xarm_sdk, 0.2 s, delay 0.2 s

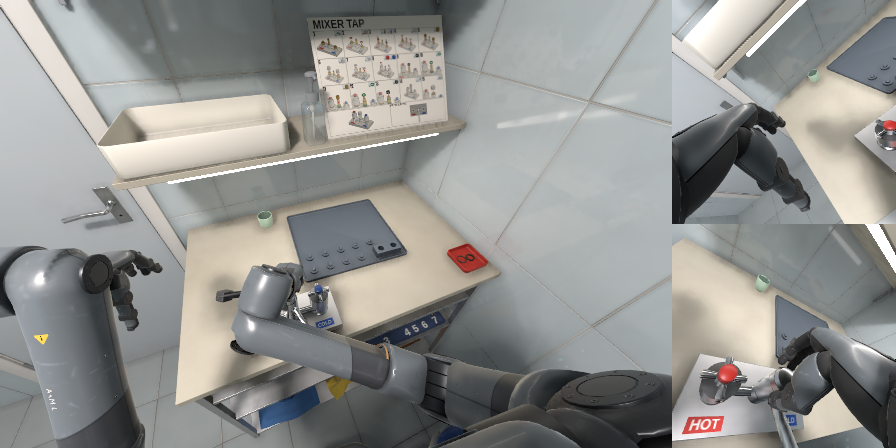R 479 11 135, 0 0 -100, 94 -35 0, 44, tips 16 17 124, 26 76 125, 6 77 125, -13 41 60. L 468 268 272, 0 0 -100, -100 0 0, 96, tips 17 13 122, 29 -106 123, 6 -107 125, -18 -107 121. Base. Camera 130 -21 682, 71 -19 -68, -26 -96 0
right.set_servo_cartesian([479.4, 10.8, 134.7, -180.0, -0.2, 69.4])
right.set_gripper_position(386)
right.move_thumb(16.2, 16.5, 123.6)
right.move_index(26.2, 76.4, 125.0)
right.move_middle(5.6, 76.9, 124.9)
right.move_ring(-13.3, 41.0, 60.5)
left.set_servo_cartesian([467.7, 267.9, 271.7, 179.9, -0.2, -90.0])
left.set_gripper_position(850)
left.move_thumb(16.9, 12.7, 122.0)
left.move_index(29.1, -106.0, 123.5)
left.move_middle(5.6, -106.9, 124.6)
left.move_ring(-18.0, -107.0, 121.0)
base.move(0.0, 0.0, 0.0)

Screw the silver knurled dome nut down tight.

right.set_servo_cartesian([476.5, 10.1, 134.9, -180.1, -0.3, 121.0])
right.set_gripper_position(404)
right.move_thumb(17.2, 15.7, 123.6)
right.move_index(26.8, 77.7, 125.0)
right.move_middle(5.6, 77.7, 124.9)
right.move_ring(-13.2, 40.3, 66.5)
left.set_servo_cartesian([467.7, 266.7, 271.8, 179.9, -0.1, -90.0])
base.move(0.1, 0.0, 0.0)
